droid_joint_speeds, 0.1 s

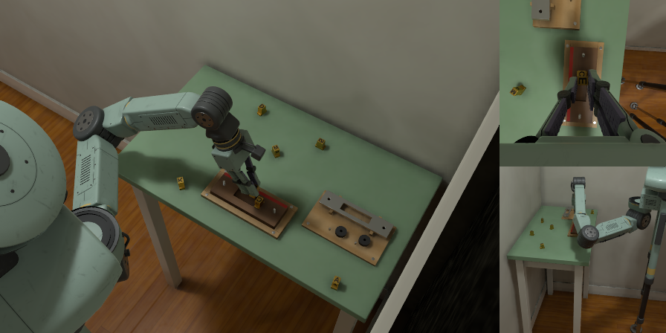R joints -57 84 58 126 73 98 6, 603 -79 103, 9 -35 -93, -97 -23 -1, 17. Torso joints 608. Base. Camera 104 -564 1195, 40 39 -83, 68 -73 -2

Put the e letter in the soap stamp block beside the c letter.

[-0.12, -0.14, 0.14, 0.11, 0.14, -0.05, 0.07, 0.90, 0.000, 0.000, 0.000, 0.00]
